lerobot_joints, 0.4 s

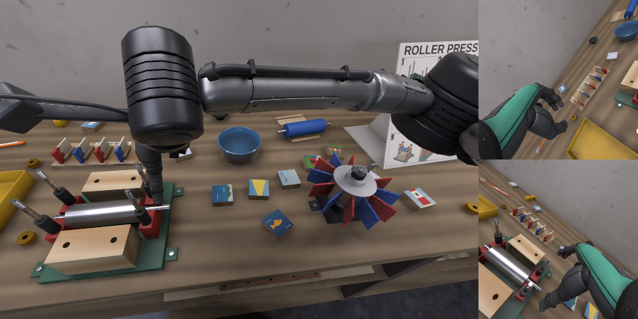R joints 102 21 -80 122 59 -89 92, 401 95 134, -1 17 -98, 98 19 2, 96, tips 19 -12 123, 24 104 125, 6 104 125, -10 40 66, -22 39 60. L joints 75 77 -28 88 93 -92 -16, 498 449 242, -1 0 -100, -90 43 1, 28, tips 15 -26 124, 24 -68 125, 6 -69 126, -10 -40 66, -21 -39 60. Torso joints 202. Base. Head -7 36. Camera 163 -10 390, 69 -10 -72, -12 -99 2
{"right_j1.pos": 102.3, "right_j2.pos": 20.7, "right_j3.pos": -80.0, "right_j4.pos": 122.3, "right_j5.pos": 59.1, "right_j6.pos": -89.3, "right_j7.pos": 92.3, "right_grip.pos": 100, "right_thumb_x.pos": 18.5, "right_thumb_y.pos": -11.6, "right_thumb_z.pos": 123.4, "right_index_x.pos": 24.1, "right_index_y.pos": 103.7, "right_index_z.pos": 125.0, "right_middle_x.pos": 6.5, "right_middle_y.pos": 104.2, "right_middle_z.pos": 125.3, "right_ring_x.pos": -10.1, "right_ring_y.pos": 40.4, "right_ring_z.pos": 66.0, "right_little_x.pos": -21.7, "right_little_y.pos": 39.2, "right_little_z.pos": 59.7, "left_j1.pos": 74.6, "left_j2.pos": 76.6, "left_j3.pos": -27.7, "left_j4.pos": 88.1, "left_j5.pos": 93.2, "left_j6.pos": -92.0, "left_j7.pos": -15.7, "left_grip.pos": 29, "left_thumb_x.pos": 14.8, "left_thumb_y.pos": -25.6, "left_thumb_z.pos": 124.3, "left_index_x.pos": 24.0, "left_index_y.pos": -68.3, "left_index_z.pos": 125.0, "left_middle_x.pos": 5.8, "left_middle_y.pos": -68.8, "left_middle_z.pos": 125.6, "left_ring_x.pos": -9.9, "left_ring_y.pos": -40.0, "left_ring_z.pos": 66.0, "left_little_x.pos": -21.0, "left_little_y.pos": -39.4, "left_little_z.pos": 59.6, "t1.pos": 201.7, "forward.pos": 0.0, "left.pos": 0.0, "turn_left.pos": 0.0, "pan.pos": -7.0, "tilt.pos": 35.6}

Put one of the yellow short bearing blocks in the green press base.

{"right_j1.pos": 106.8, "right_j2.pos": 37.5, "right_j3.pos": -71.6, "right_j4.pos": 131.8, "right_j5.pos": 71.4, "right_j6.pos": -96.3, "right_j7.pos": 88.5, "right_grip.pos": 100, "right_thumb_x.pos": 15.6, "right_thumb_y.pos": -10.1, "right_thumb_z.pos": 124.1, "right_index_x.pos": 24.0, "right_index_y.pos": 103.2, "right_index_z.pos": 125.6, "right_middle_x.pos": 6.5, "right_middle_y.pos": 104.4, "right_middle_z.pos": 125.3, "right_ring_x.pos": -10.1, "right_ring_y.pos": 40.6, "right_ring_z.pos": 65.6, "right_little_x.pos": -21.0, "right_little_y.pos": 38.9, "right_little_z.pos": 59.8, "left_j1.pos": 74.2, "left_j2.pos": 76.8, "left_j3.pos": -27.8, "left_j4.pos": 88.2, "left_j5.pos": 93.3, "left_j6.pos": -91.6, "left_j7.pos": -15.8, "left_grip.pos": 30, "left_thumb_x.pos": 14.8, "left_thumb_y.pos": -25.4, "left_thumb_z.pos": 124.3, "left_index_x.pos": 24.0, "left_index_y.pos": -68.4, "left_index_z.pos": 125.0, "left_middle_x.pos": 5.8, "left_middle_y.pos": -69.0, "left_middle_z.pos": 125.6, "left_ring_x.pos": -10.0, "left_ring_y.pos": -40.0, "left_ring_z.pos": 65.9, "left_little_x.pos": -20.7, "left_little_y.pos": -39.5, "left_little_z.pos": 59.7, "t1.pos": 203.5, "forward.pos": 0.0, "left.pos": -0.1, "turn_left.pos": 0.0, "pan.pos": -7.1, "tilt.pos": 35.6}
